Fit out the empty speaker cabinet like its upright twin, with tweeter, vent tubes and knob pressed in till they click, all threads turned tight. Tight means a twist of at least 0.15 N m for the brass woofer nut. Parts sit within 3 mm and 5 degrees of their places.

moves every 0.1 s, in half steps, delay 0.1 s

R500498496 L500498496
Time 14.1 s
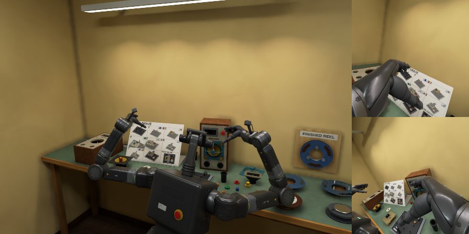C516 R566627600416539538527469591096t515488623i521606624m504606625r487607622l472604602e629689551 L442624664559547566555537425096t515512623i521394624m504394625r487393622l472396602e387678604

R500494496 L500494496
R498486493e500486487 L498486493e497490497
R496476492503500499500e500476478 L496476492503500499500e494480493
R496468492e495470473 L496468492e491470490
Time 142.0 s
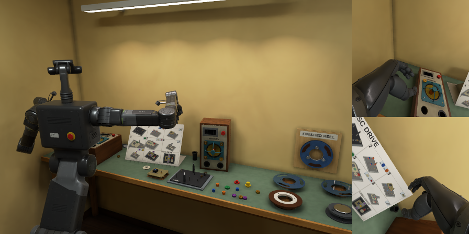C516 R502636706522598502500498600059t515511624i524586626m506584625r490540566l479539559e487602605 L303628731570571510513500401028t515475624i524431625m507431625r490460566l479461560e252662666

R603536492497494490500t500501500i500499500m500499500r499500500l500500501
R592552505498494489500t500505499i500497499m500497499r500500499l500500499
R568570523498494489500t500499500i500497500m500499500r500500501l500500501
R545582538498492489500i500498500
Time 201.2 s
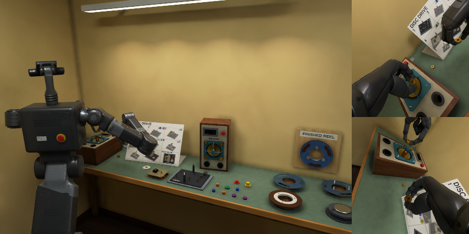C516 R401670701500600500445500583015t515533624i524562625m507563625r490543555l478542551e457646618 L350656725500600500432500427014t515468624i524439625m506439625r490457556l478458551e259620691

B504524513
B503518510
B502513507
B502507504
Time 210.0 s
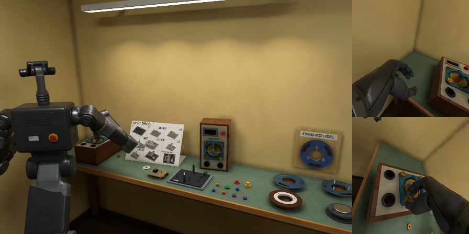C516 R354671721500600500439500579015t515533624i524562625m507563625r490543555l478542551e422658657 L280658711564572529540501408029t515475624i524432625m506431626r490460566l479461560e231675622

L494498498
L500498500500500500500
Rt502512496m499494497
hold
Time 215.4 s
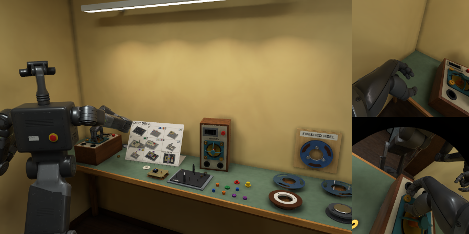C516 R354674722500600500453500412025t515527624i524567625m507567625r490540565l479539559e411635686 L279658711564571530542500409029t515475624i524432625m506431626r490460566l479461560e232676620

R501504496t500504500i500496500m500495500e505486504
R501504498t500503500i499501500m499500500e508488501
R503502499500504500500t500503500m500501500e508490501
R502500501500512500500t500499500i500499500m500499500e514488497
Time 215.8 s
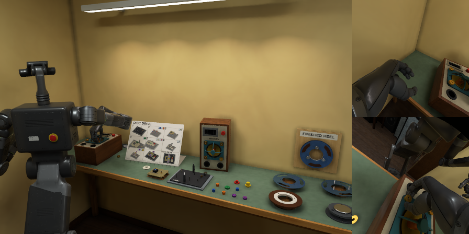C516 R355675721500600500457500410019t515531624i524565625m506565625r490540566l479539559e412630689 L279658711564571530542500409029t515475624i524432625m506431626r490460566l479461560e232676620

R500500500500544500500t500505498i500495499m500494498r500500499l500500499e537490482
R501500498502580501500t501510496i499493498m500492497r500500497l501500497
R503498497502600501500t501513496i499492498m499491497
R503498497501606503500t501513496r500500497
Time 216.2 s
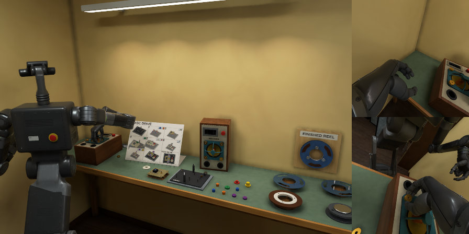C516 R355676721501600500426501433015t515533623i524563625m506563625r490540564l479539558e418629685 L279658711564571530542500409029t515475624i524432625m506431626r490460566l479461560e232676620

R503498499499606502500t502512497r500500497l501500497
R501496498499604502500i498493498
R501496498502602501500r500500497
R500496500502598501500r500500497l500500498
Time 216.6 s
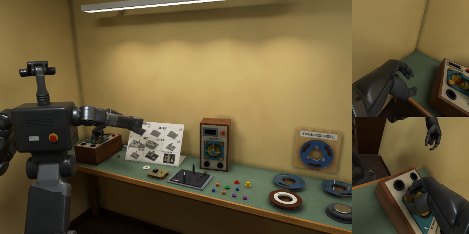C516 R355676721501600500401501510014t514534623i524563625m506562625r491540560l480539554e435629669 L279658711564571530542500409029t515475624i524432625m506431626r490460566l479461560e232676620

R500496500501594503500
R498498499501590503500e519494477
R498498499502586501500r499501498l500501499
R498496499500590500500
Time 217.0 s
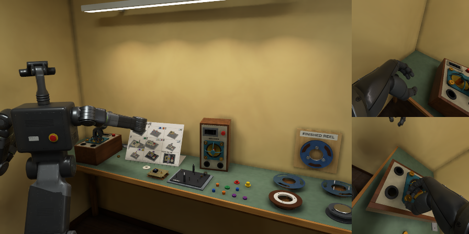C516 R355676721500600500423500563014t515533624i524563625m506562625r491540558l479539553e440628664 L279658711564571530542500409029t515475624i524432625m506431626r490460566l479461560e232676620

R498498499499596502500
R497498501500600500500r500502499l500501499
R497496501500602500500
R497498501500604500500
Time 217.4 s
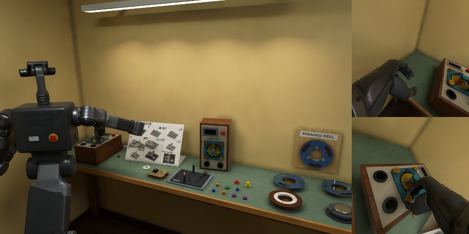C516 R355676720500600499491501600014t515533624i524563625m505561625r490542557l478541552e431638669 L279658711564571530542500409029t515475624i524432625m506431626r490460566l479461560e232676620

R497498501502592501500
R499496502501554498500r499501499l500501499
hold
hold
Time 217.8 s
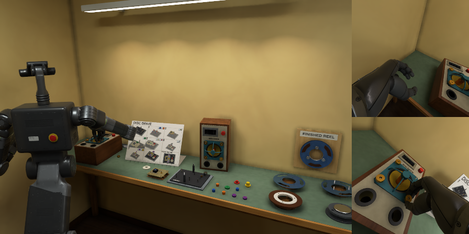C516 R354675720500600500533500594014t514533624i524562625m505561625r490542556l478542551e421645674 L279658711564571530542500409029t515475624i524432625m506431626r490460566l479461560e232676620

R499494502i499494498m501495498
R499492502500498500500t501505498i499497499m500498499
R499490502500484500500t499500500i500501500m499500500
R499490502500464500500t500499500m499501500e535474487
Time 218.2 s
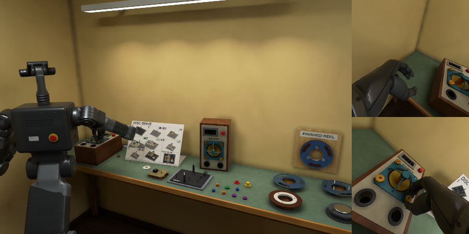C516 R355675721500600500532500595015t514532624i524562625m506561625r490543556l478542551e420645674 L279658711564571530542500409029t515475624i524432625m506431626r490460566l479461560e232676620

R500492500500432500500t500499500i500502500m500502500e562458472
R503498499500404500500t500499500i500503500m500503500e578446457
R505500498500388500500t500497500i500504500m500504500
R503500499500386500500t500496500i500504500m501505500r501498503l500500503e562432466
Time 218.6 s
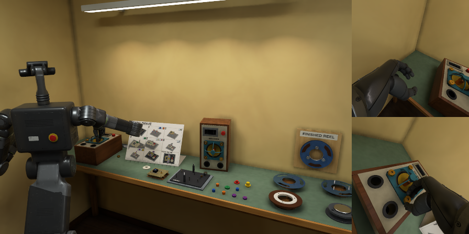C516 R355674721501600500478500598020t515530624i524565625m505564625r490543556l478542551e431637669 L279659711564571530542500409029t515475624i524432625m506431626r490460566l479461560e232676620

R500500500499396502500r500498506l501498505e543424488
R501498503499410502500r500499505l501497505e524428505
R501498503499416502500r500500503l501498505e508448514
R501498503499418502500r500500502l500500503
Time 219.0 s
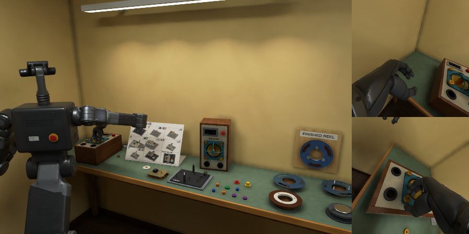C516 R355674721501600500419501558027t514526624i524568625m506568625r490541561l479540556e440623666 L279658711564571530542500409029t515475624i524432625m506431626r490460566l479461560e232676620

R499500502500418500500r500500502l500500503
R499500502500410500500r500500502
R498500499500400500500r500500502
R497498501500392500500r500500502
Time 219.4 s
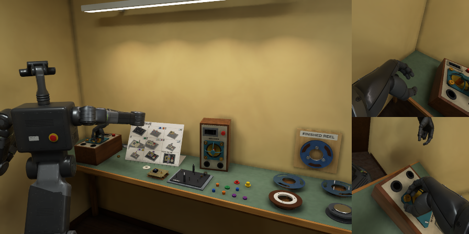C516 R355674721501600500400501499028t514526624i524568625m506568625r490541563l478539559e437621672 L279658711564571530542500409029t515475624i524432625m506431626r490460566l479461560e232676620

R497498501500388500500r500500502
R497498501500386500500e419498568
R496498499501386498500
R498498499501410498500t501504500i500496500m500495500
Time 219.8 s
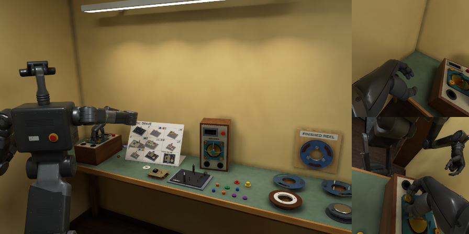C516 R355674722499600500431499427028t514526624i524568625m506568625r490541565l478539559e422623684 L279658711564571530542500409029t515475624i524432625m506431626r490460566l479461560e232676620

R499502497501454498500
R503504499501488498500t500504500i500496500m500495500
R503504499t500504500i500501500m500494500
R503504499m500499500
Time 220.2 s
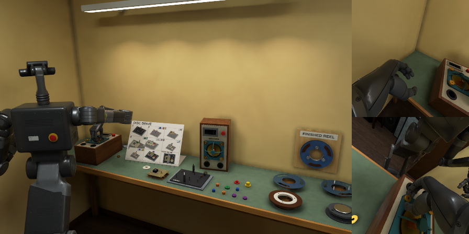C516 R355675721500600500457500410019t515530624i524566625m506563626r490541565l478539559e413622690 L279658711564571530542500409029t515475624i524432625m506431626r490460566l479461560e232676620

R501502498500504500500t500503500
R503502499500526500500i500498500m500497499
R503500499500564500500t501507498i499494499m500494498r500500499l501500499e550500470
R503498499500594500500t501512496i499492498m500491497r500500497l501500497
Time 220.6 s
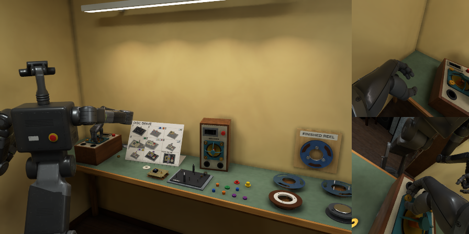C516 R354675722500600500445500416017t515532624i524566625m506563626r490541565l478539559e415623689 L279659711564571530542500409029t515475624i524432625m506431626r490460566l479461560e232676620

R503498497500602500500t502513495i499492498m500491496
R503498497502604501500t502512496i499493498r500500497
R503496497502604501500r500500497l501500498e571488437
R501496496501600503500l501501498
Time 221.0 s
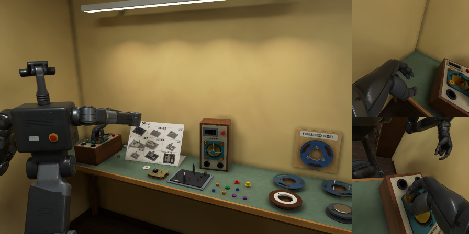C516 R355676721501600500401501484014t515534623i524564625m506562625r490541562l479539556e433622675 L279658711564571530542500409029t515475624i524432625m506431626r490460566l479461560e232676620

R501496498501594503500r500500497l500501498
R499496497501588503500l500500498
R499496497499584502500r500501497l500500498
R499496497499580502500t502511497i499495499m499493498l500501498
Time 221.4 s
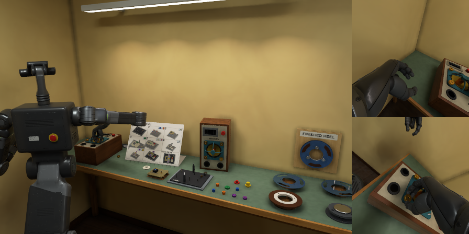C516 R355676721500600500409500541014t515534624i524564625m507561625r490541559l479540554e439620669 L279658711564571530542500409029t515475624i524432625m506431626r490460566l479461560e232676620

R497496497500582500500t502512496i499494498m499492497r500501498
R497496497500586500500l500501499
R496496499502590501500t502513496i499492498m500491497r499501499l500501499
R496496499502596501500
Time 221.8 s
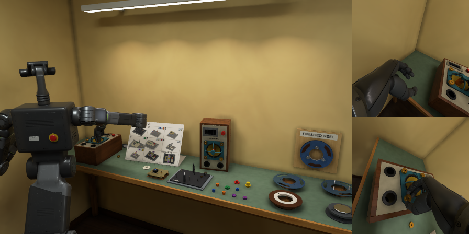C516 R355676721500600499448501586014t515534624i524564625m506561625r490542557l478541552e440623667 L279658711564571530542500409029t515475624i524432625m506431626r490460566l479461560e232676620

R496496500500602500500
R496498500500604500500
R496496500500592500500
R496496500500556500500
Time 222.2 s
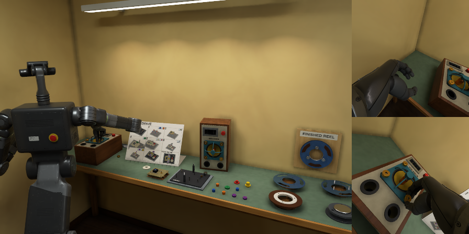C516 R355676721499600500517500598014t515533624i524563625m506560626r490542557l478542551e429633674 L279658711564571530542500409029t515475624i524432625m506431626r490460566l479461560e232676620

hold
hold
R497494501i499495499m500494497r500501499
R497492501499496497500t501506498i500498499m500497498
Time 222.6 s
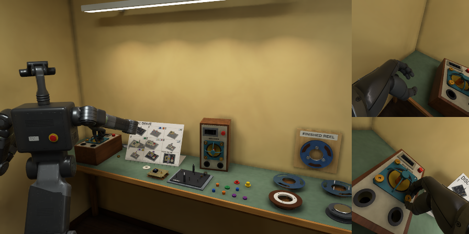C516 R355675720499600500533500594014t514533624i524563625m506560626r490542556l478542551e423636678 L279658711564571530542500409029t515475624i524432625m506431626r490460566l479461560e232676620

R497490501499484497500t500499500i500500499m500501500r500499500
R497490501500466500500t500499500i500501500r500499500
R500492500500432500500t500499500i500502500m500502500e557460468
R503498499498404499500t500499500i500503501m500502500e576446451
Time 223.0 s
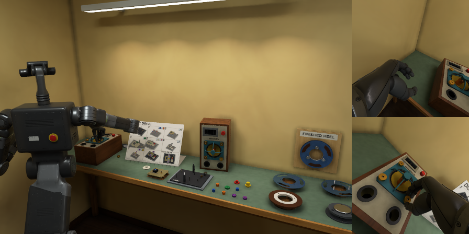C516 R354674721500600500516500599017t514530624i524564625m506562626r490542556l478542551e426635677 L279658711564571530542500409029t515475624i524432625m506431626r490460566l479461560e232676620

R503500499500394500500t500496500i500504500m500504500
R503500499500398500500t500494500i500504500m500507500r500499502l500498504e553448460
R503500499500406500500t501496500i500502500m500505500r500499506l500499503
R502498501499412502500l501498506
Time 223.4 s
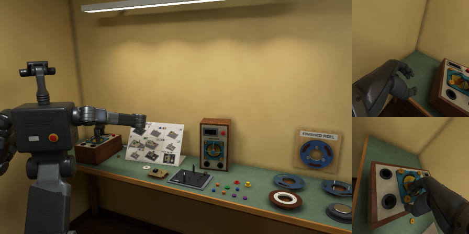C516 R355674721501600500445500584027t514526624i524568625m506567626r490541557l478541553e439624668 L279658711564571530542500409029t515475624i524432625m506431626r490460566l479461560e232676620

R499500502499418502500l501500503
R501500503500422500500m500500499r500500502l500500503
R499500502500420500500r500500502l500500502
R499498502500416500500r500500502
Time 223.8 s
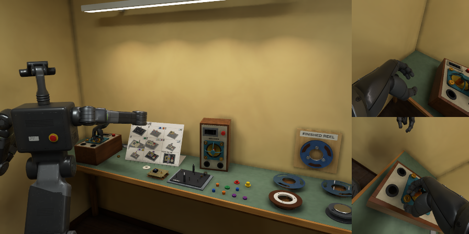C516 R355674721501600500408501538028t515525624i524568625m506568625r490541563l478540557e441619668 L279658711564571530542500409029t515475624i524432625m506431626r490460566l479461560e232676620

R497498501500406500500r500500502
R497498501500396500500r500500502l501500501
R497498501500390500500e433508565
R498498499501388498500
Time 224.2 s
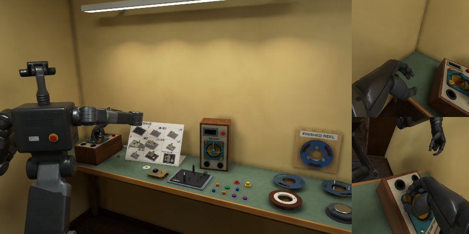C516 R355674721500600500405500469028t515525624i524568625m506568625r490541565l479540559e433621676 L279658711564571530542500409029t515475624i524432625m506431626r490460566l479461560e232676620

R496498499501386498500l500499501e415492568
R496500499499392497500t500503500i500497500m500498500
R498500499501432498500t500505500i500495500m500496500e448486536
R501504498501476498500i500495500m500496500
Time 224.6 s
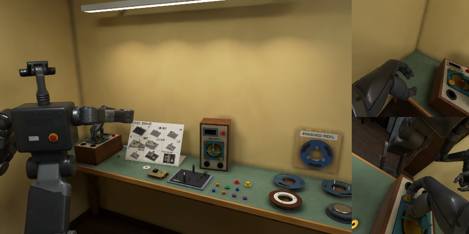C516 R354674722499600500453499412026t515526624i524567625m506567625r490541566l478539560e416621689 L279658711564571530542500409029t515475624i524432625m506431626r490460566l479461560e232676620

R503504499t500504500i500495500m500496500
R503504497t500504500i499500500m500496500
R503502499m500498500
R502502501500510500500t500500499i500497499m500499500
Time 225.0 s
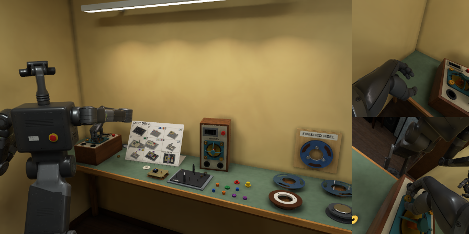C516 R355675721500600500457500410018t515531624i524564626m506563625r490541566l478539560e414620691 L279658711564571530542500409029t515475624i524432625m506431626r490460566l479461560e232676620

R500502500500546500500t501505499i500493499m500497499r500500499l501500499
R503500499500582500500t501511497i499490498m500494498r500500497l501500497
R504498500500600500500t502515496m500492497e576500445
R503498499502602501500i498491497r500500497l501500497
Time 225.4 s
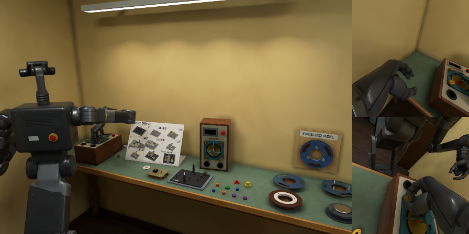C516 R355675721501600500420500440015t514533624i524562626m506563625r490540563l479539558e424621684 L279658711564571530542500409029t515475624i524432625m506431626r490460566l479461560e232676620

R503498499502606501500t503513496r500500497l501501497
R501498498501604503500t503512496
R500496500501596503500r500500497l500500498e554480447
R500496500501588503500r500501497l500500498
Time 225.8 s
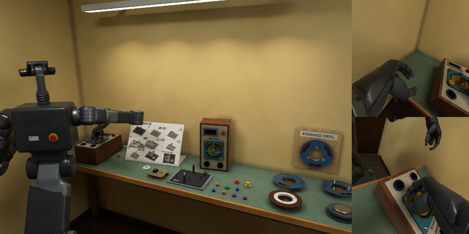C516 R355676721501600500400501502015t514533624i524562626m507563625r490540561l479540555e435620674 L279658711564571530542500409029t515475624i524432625m506431626r490460566l479461560e232676620

R500496500501582503500t502511497i498493498m499493497l500500498
R500496500501582503500t502513496i498492498r500501497l500501498
R499498497500580500500t502512496
R498498499500582500500t502508498i499494498m500496498r500501498l500501499
